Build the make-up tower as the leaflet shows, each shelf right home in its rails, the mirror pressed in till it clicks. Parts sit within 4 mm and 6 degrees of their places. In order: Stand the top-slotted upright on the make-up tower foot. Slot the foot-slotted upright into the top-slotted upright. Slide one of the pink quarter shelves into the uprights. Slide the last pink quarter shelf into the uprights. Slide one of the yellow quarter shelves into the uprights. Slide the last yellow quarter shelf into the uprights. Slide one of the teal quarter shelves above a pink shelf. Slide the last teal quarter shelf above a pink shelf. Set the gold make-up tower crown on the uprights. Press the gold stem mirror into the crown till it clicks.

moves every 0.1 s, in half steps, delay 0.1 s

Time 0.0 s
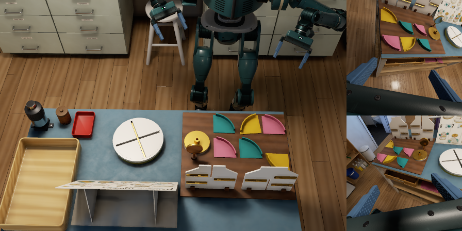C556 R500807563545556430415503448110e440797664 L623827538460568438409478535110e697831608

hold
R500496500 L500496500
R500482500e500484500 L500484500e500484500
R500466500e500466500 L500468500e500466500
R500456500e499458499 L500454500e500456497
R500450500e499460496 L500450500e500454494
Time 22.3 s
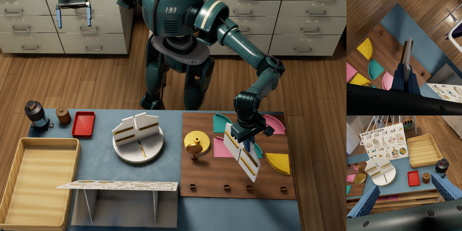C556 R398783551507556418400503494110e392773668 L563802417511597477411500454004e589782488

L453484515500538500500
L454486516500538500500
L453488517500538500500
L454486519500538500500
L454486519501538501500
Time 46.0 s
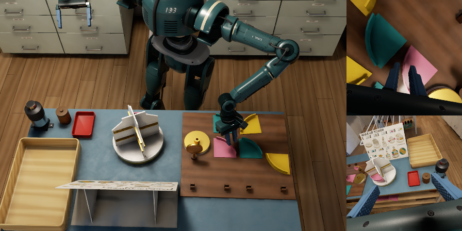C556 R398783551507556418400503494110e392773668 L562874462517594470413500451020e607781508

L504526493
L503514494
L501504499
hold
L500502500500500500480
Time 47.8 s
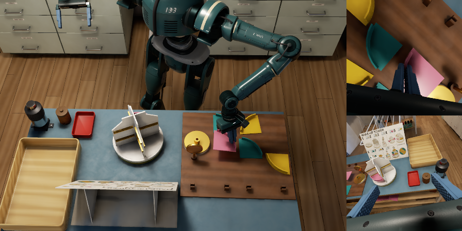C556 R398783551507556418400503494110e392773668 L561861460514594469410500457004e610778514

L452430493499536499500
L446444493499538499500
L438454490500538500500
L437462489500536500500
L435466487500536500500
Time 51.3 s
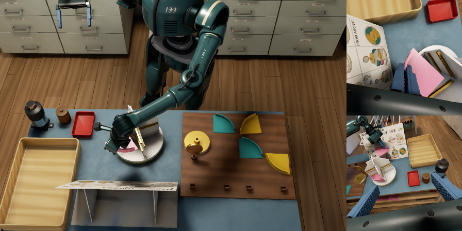C556 R398783551507556418400503494110e392773668 L439837436469594515545501589004e514786477

L497596523500522500500
L498580518499514501500
L500560514
L501530507500502500500
hold
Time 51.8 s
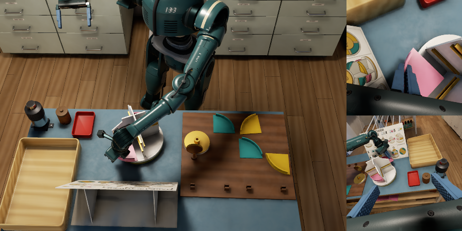C556 R398783551507556418400503494110e392773668 L439861442472594520561501579004e508797481

L500498500
hold
L501500501
L505500514
L511498526
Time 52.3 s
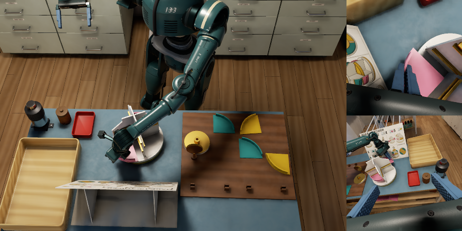C556 R398783551507556418400503494110e392773668 L439861442472594520561501579004e508797481

L515498530
L513498531
L509500524501498499500
L507500516
L507500513500500500500
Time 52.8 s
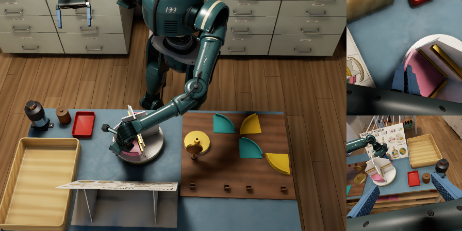C556 R398783551507556418400503494110e392773668 L442861450472594520560501580004e521798477

L507498513
L505498514
L504500513
L503500509
hold
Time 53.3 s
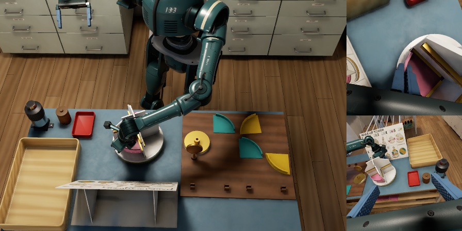C556 R398783551507556418400503494110e392773668 L443861452472594519560502580004e524798476

hold
L500500506501500499513
hold
hold
hold
hold
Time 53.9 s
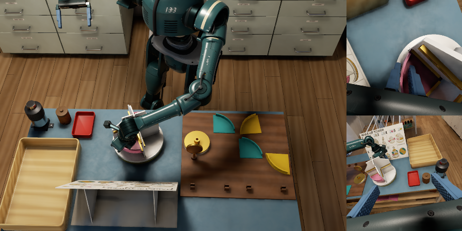C556 R398783551507556418400503494110e392773668 L443861453472594520561501580017e524798476

hold
L501476499
L503450494
L510428479500498494500
L522420465502494487513
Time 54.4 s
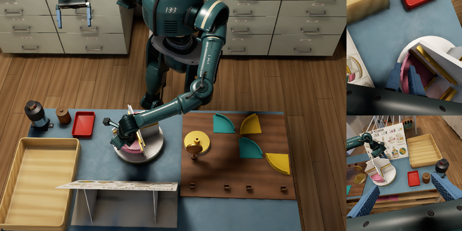C556 R398783551507556418400503494110e392773668 L444854452473594520560501580017e525796475

L539420454503490480500
L560432456505486476500
L580446465502480473500
L595464478502478473500
L603482495502478473500
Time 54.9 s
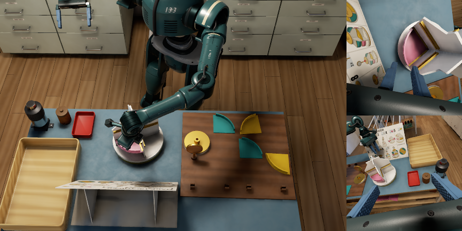C556 R398783551507556418400503494110e392773668 L459835442490597520548487587030e526784473

L605496508501476472500
L601504519499476470500e571486496
L601512528499476470500
L601518533498476472500
L600520538496478473500
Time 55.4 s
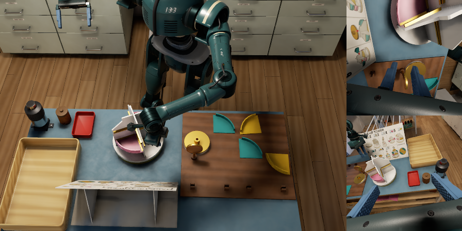C556 R398783551507556418400503494110e392773668 L491836447514597519519478596030e549780472

L597522540498478474500
L594526543496476476500
L591528546495476480500
L590528547493476487500
L589530550493474493500
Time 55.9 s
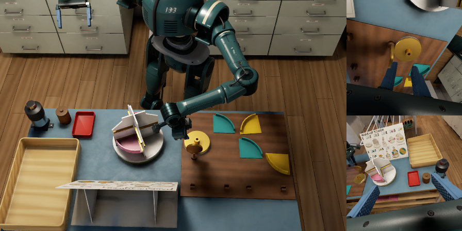C556 R398783551507556418400503494110e392773668 L517843459528594519493482598030e570782477

L587530550494474494500
L584532550494476494500
L582532551494476494500
L582530551493474496500
L585530554493474496500
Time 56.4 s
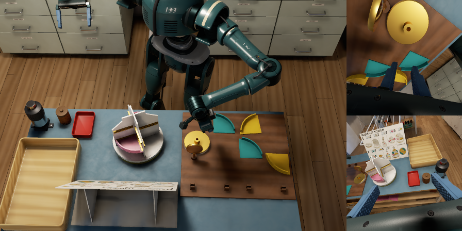C556 R398783551507556418400503494110e392773668 L541851473528594520468490594030e593783491

L582530554494476494500
L582530554493476493500
L584528553493476496500
L584526553494478497500
Re499500499 L581524553496482496500e543484583
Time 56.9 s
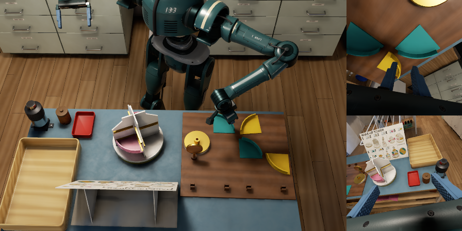C556 R398783551507556418400503494110e392773668 L564859488527594520447498585030e609779511

L580522551497488497500e538484583
L564518541499494499500e528486570
L547512529e517488550
L522504515e508490523
L506500503500500500500e501494504
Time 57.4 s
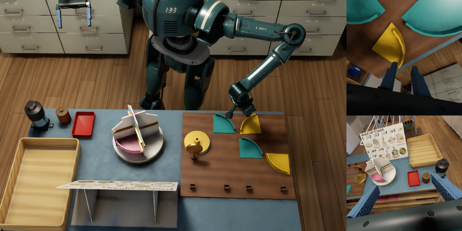C556 R398783551507556418400503494110e392774668 L579864498528594520442500581030e615776527

Le500498500
hold
hold
L511524506500500500490
L520550512
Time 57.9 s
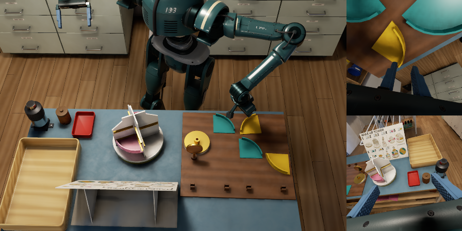C556 R398783551507556418400503494110e392774668 L580864498528594520442500581030e616776527

L521556513
L518550513
L514540509
L508526506
L504512504
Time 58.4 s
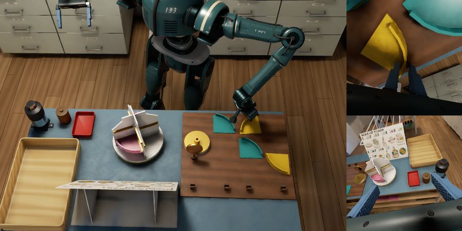C556 R398783551507556418400503494110e392774668 L585878501528594520442500582020e614776523

L501504501
hold
L500500500500500500480
hold
hold
hold
